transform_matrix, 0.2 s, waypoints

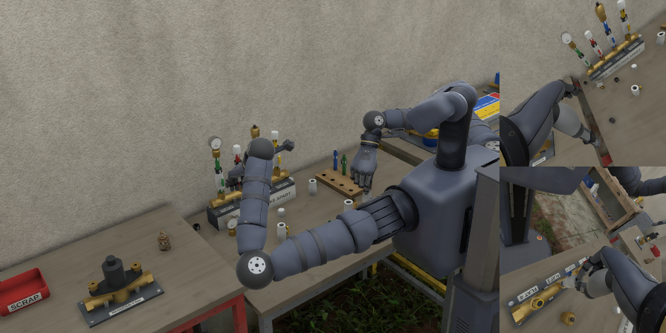R 386 -39 162, 1 0 -100, -53 85 0, 4, tips 14 33 124, 16 61 126, 6 44 74, -10 40 66, -22 39 59. L 435 375 286, 0 0 -100, -100 0 0, 96, tips 15 12 123, 21 -106 124, 4 -106 125, -13 -107 122, -28 -104 102. Base. Camera -757 1033 1173, 75 -42 -50, -53 -85 -8
right matrix: -0.847 -0.531 0.007 0.386 -0.531 0.847 0.003 -0.039 -0.007 -0.001 -1.000 0.162; gripper: 0.004; thumb: 0.014 0.033 0.124; index: 0.016 0.061 0.126; middle: 0.006 0.044 0.074; ring: -0.010 0.040 0.066; little: -0.022 0.039 0.059
left matrix: 0.001 -1.000 0.001 0.435 -1.000 -0.001 0.000 0.375 0.000 -0.001 -1.000 0.286; gripper: 0.096; thumb: 0.015 0.012 0.123; index: 0.021 -0.106 0.124; middle: 0.004 -0.106 0.125; ring: -0.013 -0.107 0.122; little: -0.028 -0.104 0.102
base: 0.000 0.000 0.000

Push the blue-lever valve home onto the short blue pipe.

right matrix: -0.846 -0.534 -0.004 0.386 -0.534 0.846 0.002 -0.039 0.003 0.004 -1.000 0.141; gripper: 0.005; thumb: 0.015 0.032 0.124; middle: 0.006 0.044 0.073; ring: -0.010 0.040 0.065; little: -0.021 0.039 0.059
left matrix: 0.001 -1.000 -0.001 0.436 -1.000 -0.001 0.000 0.376 0.000 0.001 -1.000 0.285
base: 0.000 0.000 0.001
